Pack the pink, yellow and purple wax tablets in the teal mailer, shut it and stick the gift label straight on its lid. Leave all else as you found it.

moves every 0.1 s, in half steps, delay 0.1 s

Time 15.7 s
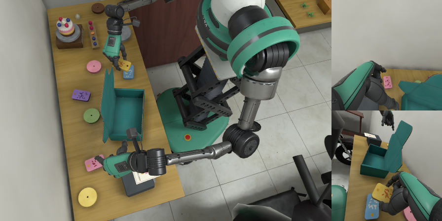C566 R470721407521597488456498410028t515517624i515576625m506545563r490542556l478542551e524693496 L464703302471577557585493552065t515509624i516403626m506456575r490460566l479461560e576690311

R565476428498554499500 L437604481488512499500
R550482415498554501500 L441604482485512500500
R533488410498554501500 L451596483487512500500
R518492410499554502500 L460582486489510501500
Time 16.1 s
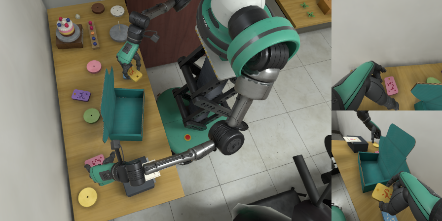C566 R481717390514597480425497434028t515517624i515576625m506545563r490543556l478542551e533701484 L452725298477582553590497544065t515509624i516403626m506456575r490460566l479461560e563689314

R502496409501554502500 L474558490491506503500
R492498406501554502500e489510395 L485536494493504502500
R486500406500554500500e455492405 L493516496
R479502408499554498500e439478409
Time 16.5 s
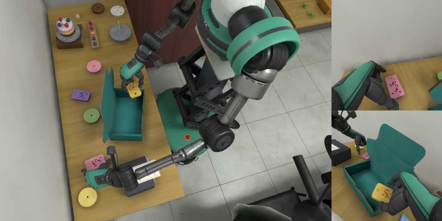C566 R481717372506597477407497464028t515517624i515576625m506545563r490543556l478542551e533705467 L448734296479584550592499540065t515509624i516403626m506456575r490460566l479461560e558688316

R479502417497546497500e444472415
R479500429497538497500e463472422 L500498500499500502500
R486502450497528497500e480478442
R491500468499518498500e486484463
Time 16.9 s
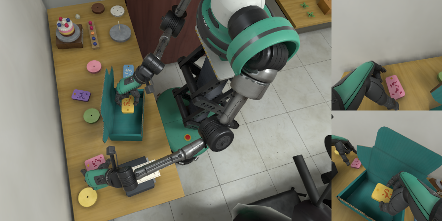C566 R476717355500597475400499496028t515517624i515576625m506545563r490543556l478542551e523699449 L448735296478584550592500540065t515509624i516403626m506456575r490460566l479461560e557688316

R496500486
hold
hold
hold
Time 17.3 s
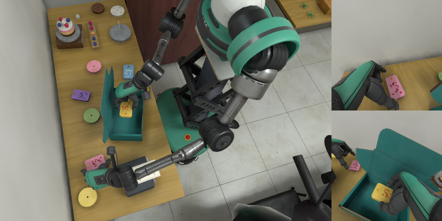C566 R475718352500597474400500501028t515517624i515576625m506545563r490543556l478542551e521697444 L448735296478584550592500540065t515509624i516403626m506456575r490460566l479461560e557688316

R500506500e494500505 L499502502
R500516500e489498509 L499508504
R498532499e485498514 L495514509
R498544501e494500515 L493520510
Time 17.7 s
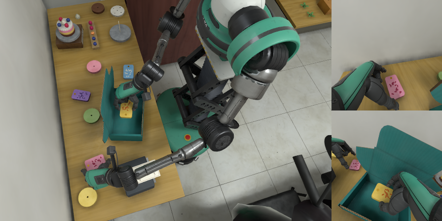C566 R475720352500597474400500501028t515517624i515576625m506545563r490543556l478542551e520697444 L448736297478584550592500540065t515509624i516403626m506456575r490460566l479461560e557688316

R498558501e504504514 L494528513
R498566501e509506511 L494530515
R498566499 L494528515
R498558499 L494524513t500495500i500498499
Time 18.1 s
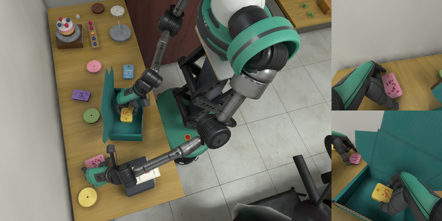C566 R474735352500597475400500501028t515517624i515576625m506545563r490543556l478542551e520698447 L446742300478584550592500540065t515509624i516403626m506456575r490460566l479461560e555689319

R500544500 L495516509t500489501i500503499
R500530500t501512498i502487498 L496510505t500486500i500507499
R500518500t500504500i500496500 L499504502t500487500
R500510500t500499500i500501500 Lt499488500i500508499
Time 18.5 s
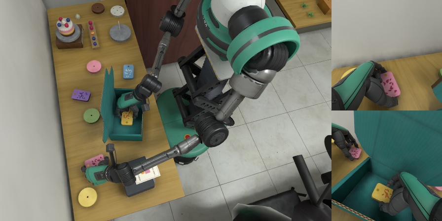C566 R474742352500597474400500501029t515517624i515576625m506545563r490543556l478542551e521699447 L445744301478584550592500540053t516500624i516408626m506456575r490460566l479461560e553689320

Rt500499500i500501500 Lt499496501i500502501m500500499
Rt500498500i500502500 Lt498491501i500509501m500500497r500500498l500500498
Rt500498500i500502500 Lt499484500i501515501r500500497l501500497
Rt500495500i500506500m500500502r500499501l500499501 Lt499483500i501516500m500500497
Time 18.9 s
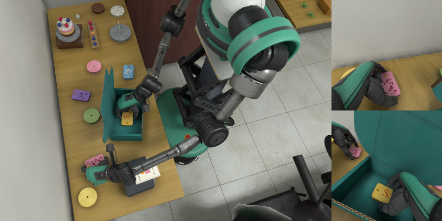C566 R474743352500597474400500501032t514514624i515578626m506545563r490543556l478542551e522699447 L445744301478584550592500540051t517499624i515409626m506456572r490460564l479461558e553689320

Rt500493500i500507500m500499506r501497503 Lt499481500i501516500m500500497r500500497l501499497
Rm500498507r500498506l501498505 Lm500500497r500500497
Rt501497500m500499507l501499504 Lm501500497l500500498
R500498500m500500505r500500503 L499502502m501500497r500500497l500500498
